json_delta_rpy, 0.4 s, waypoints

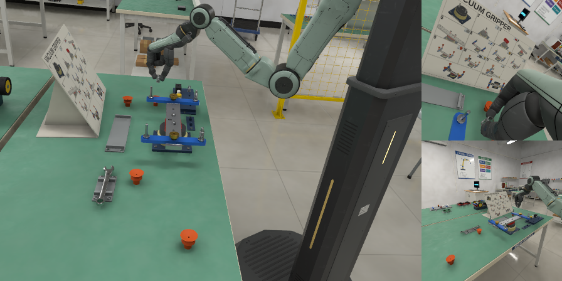R 500 391 971, 4 3 -100, 79 62 5, 0, tips 20 43 149, 22 71 150, 8 54 78, -13 50 69. Base. Camera -626 1004 1432, 69 -54 -48, -56 -82 11

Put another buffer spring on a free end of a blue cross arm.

{"arm": {"position": {"x": -16.9, "y": 34.5, "z": 3.2}, "rotation": {"roll": 0.6, "pitch": 0.1, "yaw": 4.7}, "thumb": {"thumb_x": 1.1, "thumb_y": 6.2, "thumb_z": -1.6}, "index": {"index_x": 0.6, "index_y": -5.3, "index_z": -1.2}, "middle": {"middle_x": 0.0, "middle_y": 0.0, "middle_z": -0.1}, "ring": {"ring_x": 0.0, "ring_y": 0.0, "ring_z": -0.1}}, "base": {"forward": -0.1, "left": 0.0, "turn_left": 0.0}}
